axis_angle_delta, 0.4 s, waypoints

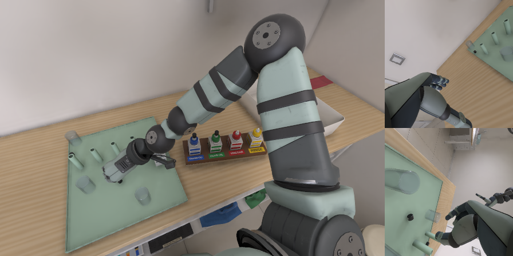R 456 7 127, 66 24 -71, -35 94 -1, 19, tips 12 17 104, 13 62 106, 5 37 62, -8 34 55. L 457 325 204, 0 0 -100, -100 0 0, 81, tips 13 10 103, 18 -89 104, 3 -89 105, -11 -90 102. Base. Head -33 48. Camera 119 -44 599, 56 -36 -75, -54 -84 0

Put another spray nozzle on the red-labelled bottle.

right position: 0.4 0.2 -2.8; rotation: 0.02 0.13 0.99 0.5; gripper: 1.9; thumb: 0.0 0.0 0.0; index: 0.0 0.0 0.0; middle: 0.0 0.0 0.0; ring: 0.0 0.0 0.0
left position: 0.1 0.1 -0.1
base: 0.0 0.0 0.0
